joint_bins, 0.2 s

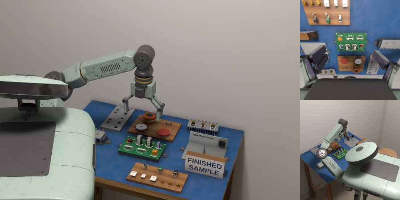R joints 3 122 64 89 56 112 -83, 457 -370 185, 0 -1 -100, 40 92 0, 120. Torso joints 452. Base. Camera -1176 -224 1157, 87 -9 -48, -8 -100 4

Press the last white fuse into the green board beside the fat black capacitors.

done
